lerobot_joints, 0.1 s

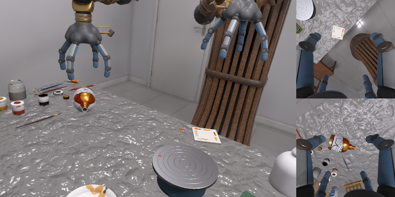R joints 49 75 -88 77 75 -89 7, 784 -390 948, 0 0 -100, 93 36 0, 169, tips 0 -95 179, 94 0 179, 0 94 179, -94 0 179. L joints 100 -66 -103 131 -79 -115 44, 490 83 1081, 0 0 -100, 0 -100 0, 195, tips 0 110 179, 110 0 179, 0 -110 179, -110 0 179. Torso joints 391. Camera 1340 280 1199, -78 -50 -39, -57 82 9
{"right_j1.pos": 49.2, "right_j2.pos": 75.1, "right_j3.pos": -87.8, "right_j4.pos": 76.7, "right_j5.pos": 74.8, "right_j6.pos": -88.6, "right_j7.pos": 6.6, "right_grip.pos": 87, "right_thumb_x.pos": 0.0, "right_thumb_y.pos": -94.8, "right_thumb_z.pos": 179.0, "right_index_x.pos": 94.3, "right_index_y.pos": 0.0, "right_index_z.pos": 179.1, "right_middle_x.pos": 0.0, "right_middle_y.pos": 94.3, "right_middle_z.pos": 179.1, "right_ring_x.pos": -94.3, "right_ring_y.pos": 0.0, "right_ring_z.pos": 179.1, "left_j1.pos": 100.3, "left_j2.pos": -66.4, "left_j3.pos": -103.2, "left_j4.pos": 130.9, "left_j5.pos": -79.4, "left_j6.pos": -114.8, "left_j7.pos": 43.8, "left_grip.pos": 100, "left_thumb_x.pos": 0.0, "left_thumb_y.pos": 109.8, "left_thumb_z.pos": 178.8, "left_index_x.pos": 109.9, "left_index_y.pos": 0.0, "left_index_z.pos": 178.8, "left_middle_x.pos": 0.0, "left_middle_y.pos": -109.8, "left_middle_z.pos": 178.8, "left_ring_x.pos": -109.8, "left_ring_y.pos": 0.0, "left_ring_z.pos": 178.8, "t1.pos": 390.8}

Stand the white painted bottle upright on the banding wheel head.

{"right_j1.pos": 48.2, "right_j2.pos": 73.1, "right_j3.pos": -87.6, "right_j4.pos": 74.8, "right_j5.pos": 73.0, "right_j6.pos": -87.8, "right_j7.pos": 14.1, "right_grip.pos": 87, "right_thumb_x.pos": 0.0, "right_thumb_y.pos": -95.1, "right_thumb_z.pos": 178.5, "right_index_x.pos": 95.2, "right_index_y.pos": 0.0, "right_index_z.pos": 178.7, "right_middle_x.pos": 0.0, "right_middle_y.pos": 95.2, "right_middle_z.pos": 178.7, "right_ring_x.pos": -95.2, "right_ring_y.pos": 0.0, "right_ring_z.pos": 178.7, "left_j1.pos": 100.4, "left_j2.pos": -66.4, "left_j3.pos": -103.2, "left_j4.pos": 130.9, "left_j5.pos": -79.5, "left_j6.pos": -114.8, "left_j7.pos": 43.8, "left_grip.pos": 100, "left_thumb_x.pos": 0.0, "left_thumb_y.pos": 109.8, "left_thumb_z.pos": 178.8, "left_index_x.pos": 109.9, "left_index_y.pos": 0.0, "left_index_z.pos": 178.8, "left_middle_x.pos": 0.0, "left_middle_y.pos": -109.8, "left_middle_z.pos": 178.8, "left_ring_x.pos": -109.8, "left_ring_y.pos": 0.0, "left_ring_z.pos": 178.8, "t1.pos": 390.8}
